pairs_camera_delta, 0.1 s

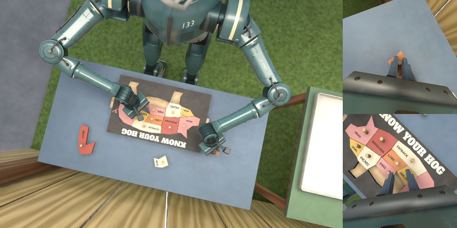R -130 -2 1159, 28 35 89, -71 70 -6, 32. L 209 173 1145, 31 48 82, -79 60 -5, 12. Base. Camera 1245, 1 -8 -100

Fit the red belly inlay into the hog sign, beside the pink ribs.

R: position x=-32 y=+15 z=-4 rotation rx=+0.5 ry=-0.3 rz=+2.5 | L: position x=-20 y=-15 z=+0 rotation rx=+0.4 ry=+0.7 rz=+9.5 grip=-5 | base forward=+0 left=+0 turn_left=+0.0
